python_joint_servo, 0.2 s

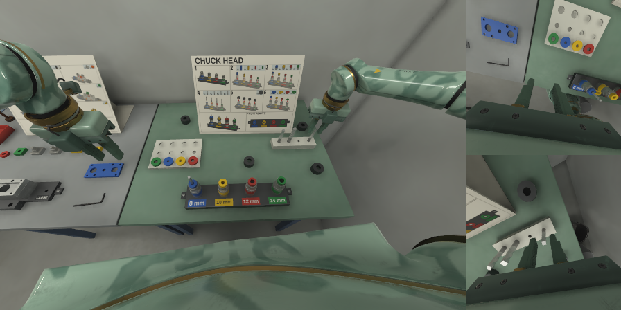R joints 94 58 -106 89 -116 87 -156, 489 -375 94, -1 0 -100, -31 -95 0, 26. L joints 85 65 -73 126 134 -122 100, 372 275 216, 0 0 -100, -6 -100 0, 37. Torso joints 379. Base. Camera 122 -9 543, 54 -7 -84, -12 -99 0
right.servo_j([1.633, 1.020, -1.844, 1.561, -2.024, 1.521, -2.726])
right.gripper.move(0.026)
left.servo_j([1.489, 1.127, -1.281, 2.207, 2.332, -2.134, 1.746])
left.gripper.move(0.037)
torso.move(0.379)
base.move(0.000, 0.000, 0.000)

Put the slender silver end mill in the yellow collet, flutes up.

right.servo_j([1.602, 1.012, -1.843, 1.547, -2.025, 1.486, -2.713])
